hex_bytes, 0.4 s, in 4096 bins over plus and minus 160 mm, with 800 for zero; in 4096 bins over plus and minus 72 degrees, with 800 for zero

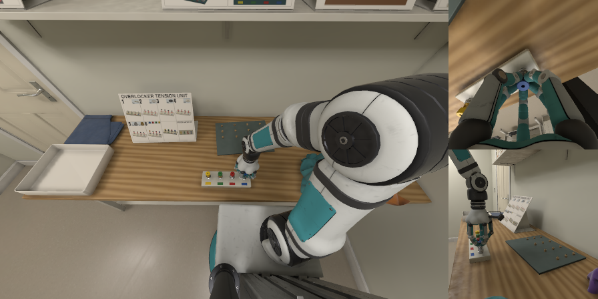R 109 702 335, 0 100 0, 5 0 -100, 17, tips 0 -16 147, 15 -5 147, 10 13 146, -10 14 146, -16 -5 146. Camera 782, 0 82 57, 100 0 0

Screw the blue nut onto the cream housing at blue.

80180483B800800800FB780080C7F0800800800800800800800800800800800800
